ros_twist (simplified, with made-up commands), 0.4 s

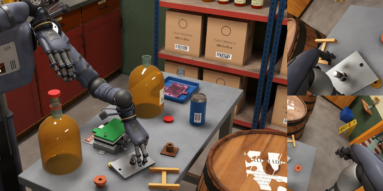R 494 34 459, 0 0 -100, 100 0 0, 96, tips 15 -12 123, 21 106 124, 4 106 125, -13 107 122, -28 104 102. L 575 256 60, -14 0 -99, -99 7 14, 96, tips 15 11 123, 24 -105 125, 6 -105 125, -10 -40 66, -21 -39 60. Camera 1517 -562 987, -65 60 -47, 68 73 0

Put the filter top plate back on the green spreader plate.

right_twist: {linear: {x: 0.000, y: 0.000, z: 0.000}, angular: {x: 0.00, y: 0.00, z: 0.00}}
right_gripper: {position: 0.096}
right_thumb: {thumb_x: 0.000, thumb_y: 0.000, thumb_z: 0.000}
right_index: {index_x: 0.000, index_y: 0.000, index_z: 0.000}
right_middle: {middle_x: 0.000, middle_y: 0.000, middle_z: 0.000}
right_ring: {ring_x: 0.000, ring_y: 0.000, ring_z: 0.000}
right_little: {little_x: 0.000, little_y: 0.000, little_z: 0.000}
left_twist: {linear: {x: 0.001, y: 0.003, z: -0.009}, angular: {x: 0.00, y: 0.01, z: 0.03}}
left_gripper: {position: 0.096}
left_thumb: {thumb_x: 0.000, thumb_y: 0.000, thumb_z: 0.000}
left_index: {index_x: 0.000, index_y: 0.000, index_z: 0.000}
left_middle: {middle_x: 0.000, middle_y: 0.000, middle_z: 0.000}
left_ring: {ring_x: 0.000, ring_y: 0.000, ring_z: 0.000}
left_little: {little_x: 0.000, little_y: 0.000, little_z: 0.000}
